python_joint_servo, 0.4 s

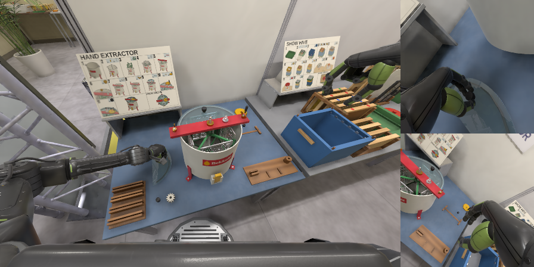R joints 107 82 -70 107 102 -88 4, 401 -369 1191, 0 -1 -100, 90 43 -1, 36, tips 15 21 125, 24 73 125, 6 72 125, -10 40 66, -21 39 60. L joints 56 51 -96 99 23 -40 66, 470 210 731, 0 0 -100, -96 27 0, 13, tips 15 -30 124, 24 -59 126, 6 -58 125, -10 -40 58, -21 -40 52. Torso joints 433. Base. Camera 99 -1 1397, 64 0 -77, 0 -100 0
right.servo_j([1.873, 1.429, -1.213, 1.874, 1.785, -1.540, 0.072])
right.gripper.move(0.036)
right.move_thumb(0.015, 0.021, 0.125)
right.move_index(0.024, 0.073, 0.125)
right.move_middle(0.006, 0.072, 0.125)
right.move_ring(-0.010, 0.040, 0.066)
right.move_little(-0.021, 0.039, 0.060)
left.servo_j([0.977, 0.897, -1.676, 1.732, 0.404, -0.691, 1.144])
left.gripper.move(0.013)
left.move_thumb(0.015, -0.030, 0.124)
left.move_index(0.024, -0.059, 0.126)
left.move_middle(0.006, -0.058, 0.125)
left.move_ring(-0.010, -0.040, 0.058)
left.move_little(-0.021, -0.040, 0.052)
torso.move(0.433)
base.move(0.000, 0.000, 0.000)

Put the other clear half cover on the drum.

right.gripper.move(0.037)
right.move_thumb(0.015, 0.020, 0.125)
right.move_middle(0.006, 0.073, 0.125)
right.move_little(-0.021, 0.039, 0.059)
left.servo_j([0.993, 0.908, -1.680, 1.745, 0.426, -0.692, 1.124])
left.gripper.move(0.000)
left.move_thumb(0.017, -0.049, 0.118)
left.move_index(0.022, -0.049, 0.122)
left.move_middle(0.005, -0.051, 0.122)
left.move_ring(-0.010, -0.044, 0.056)
left.move_little(-0.021, -0.041, 0.052)
